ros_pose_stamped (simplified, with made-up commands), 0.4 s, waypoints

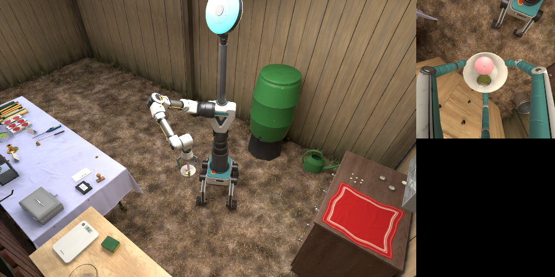R 524 -191 920, 1 0 -100, 21 98 0, 99, tips 0 -57 199, 48 27 199, -48 28 199. Base. Camera 1640 103 2292, -73 -10 -68, -14 99 0
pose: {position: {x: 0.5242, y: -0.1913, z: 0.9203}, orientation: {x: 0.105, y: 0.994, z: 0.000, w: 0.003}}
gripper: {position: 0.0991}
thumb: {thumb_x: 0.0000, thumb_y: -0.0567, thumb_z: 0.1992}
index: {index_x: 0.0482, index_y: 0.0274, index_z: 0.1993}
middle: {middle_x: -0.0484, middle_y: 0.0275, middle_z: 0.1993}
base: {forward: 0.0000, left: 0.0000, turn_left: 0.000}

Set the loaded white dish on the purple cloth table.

pose: {position: {x: 0.5238, y: -0.1900, z: 0.9214}, orientation: {x: 0.106, y: 0.994, z: -0.001, w: -0.002}}
gripper: {position: 0.0849}
thumb: {thumb_x: 0.0000, thumb_y: -0.0468, thumb_z: 0.1989}
index: {index_x: 0.0360, index_y: 0.0190, index_z: 0.1984}
middle: {middle_x: -0.0362, middle_y: 0.0189, middle_z: 0.1984}
base: {forward: 0.0074, left: -0.0289, turn_left: -0.021}
